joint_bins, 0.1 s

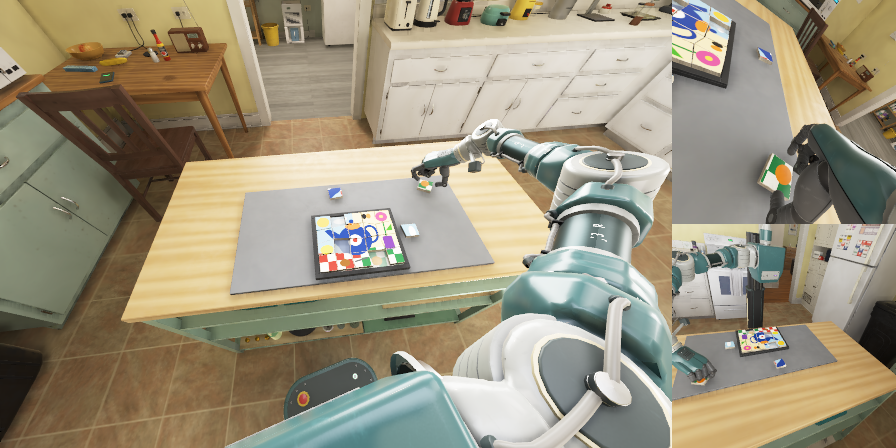R joints 82 67 -108 49 -36 58 96, 552 -511 33, 1 -1 -100, 70 72 0, 33, tips 16 14 109, 16 80 110, 6 44 74, -10 41 66, -22 39 59. Torso joints 656. Base. Camera 122 -30 578, 55 -19 -81, -33 -94 0

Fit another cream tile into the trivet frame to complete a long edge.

125 126 129 125 130 128 126 87 128 128 128 128 128 128 128 128 128 128 128 128 128 128 128 128 128 128 128
